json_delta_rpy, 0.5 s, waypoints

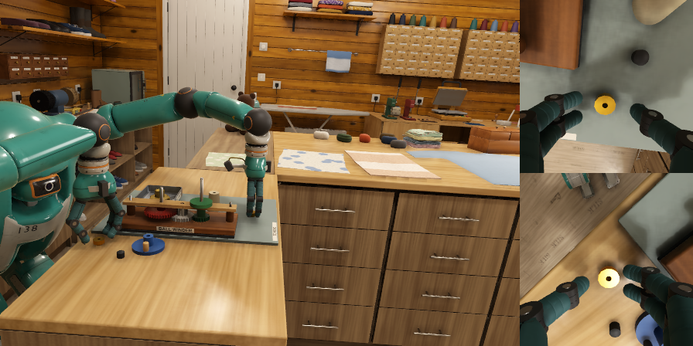R 402 -74 908, -1 0 -100, 33 94 -1, 36, tips 0 -27 146, 12 26 147, -12 26 147. L 652 235 917, 0 0 -100, -44 90 1, 51, tips 0 35 146, 12 -34 147, -12 -34 147. Base. Camera 998 -664 1298, -33 90 -28, 93 36 6

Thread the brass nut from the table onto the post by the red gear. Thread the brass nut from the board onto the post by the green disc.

{"right": {"position": {"x": -0.1, "y": 0.0, "z": -8.7}, "rotation": {"roll": 0.1, "pitch": -0.1, "yaw": 0.0}, "grip": 0.20, "thumb": {"thumb_x": 0.0, "thumb_y": 4.4, "thumb_z": -0.5}, "index": {"index_x": 0.0, "index_y": -4.0, "index_z": -0.5}, "middle": {"middle_x": 0.0, "middle_y": -3.9, "middle_z": -0.5}}, "left": {"position": {"x": -1.0, "y": -0.3, "z": -9.6}, "grip": 0.26, "thumb": {"thumb_x": 0.0, "thumb_y": -10.0, "thumb_z": -1.0}, "index": {"index_x": 0.0, "index_y": 9.0, "index_z": -0.5}, "middle": {"middle_x": 0.0, "middle_y": 9.0, "middle_z": -0.5}}, "base": {"forward": 0.1, "left": -0.2, "turn_left": 0.0}}
